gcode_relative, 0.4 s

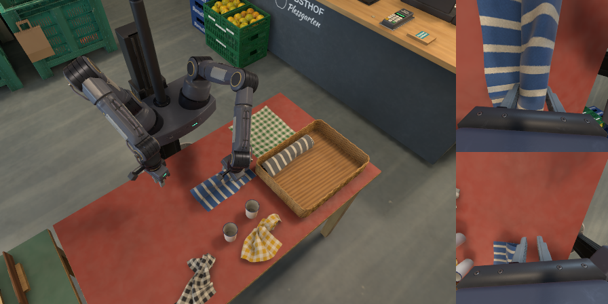R 419 -267 172, 1 0 -100, -97 -25 -1, 20. L 494 24 38, -37 1 -93, -93 1 37, 51. Base. Camera 1085 -428 1216, -47 36 -80, 62 78 -1

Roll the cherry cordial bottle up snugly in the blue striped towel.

T2 G91 G1 X4.4 Y0.1 Z-1.2 A0.0 B12.1 C0.1 S41.1
